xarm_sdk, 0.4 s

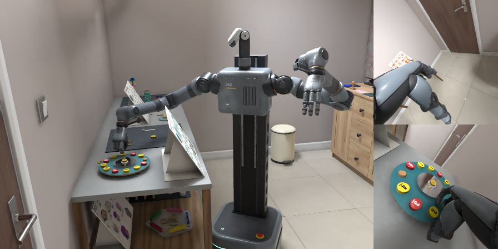R 452 -586 45, 0 -1 -100, 98 19 -1, 24, tips 17 18 107, 26 74 109, 6 44 74, -13 40 66. L 478 374 356, 0 0 -100, -100 0 0, 96, tips 17 13 122, 29 -106 123, 6 -107 125, -18 -107 121. Base. Camera 1897 459 736, -87 -39 -30, -39 92 -5
right.set_servo_cartesian([451.8, -585.9, 45.3, -179.7, 0.3, 100.8])
right.set_gripper_position(215)
right.move_thumb(17.3, 18.1, 107.2)
right.move_index(26.5, 74.1, 108.6)
right.move_middle(5.6, 43.7, 73.9)
right.move_ring(-13.1, 39.9, 66.0)
left.set_servo_cartesian([477.7, 374.3, 356.3, 179.9, 0.0, -90.0])
left.set_gripper_position(850)
left.move_thumb(16.8, 12.6, 122.0)
left.move_index(29.1, -106.0, 123.5)
left.move_middle(5.6, -106.9, 124.6)
left.move_ring(-18.0, -107.0, 121.0)
base.move(0.0, 0.0, 0.0)

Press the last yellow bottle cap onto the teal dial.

right.set_servo_cartesian([358.5, -586.4, 56.1, -179.7, 0.0, 96.6])
right.set_gripper_position(223)
right.move_thumb(17.6, 17.4, 107.2)
right.move_index(26.4, 74.6, 108.6)
right.move_middle(5.6, 43.4, 74.8)
right.move_ring(-13.3, 39.9, 66.0)
left.set_servo_cartesian([476.6, 374.5, 356.5, 180.0, 0.0, -90.0])
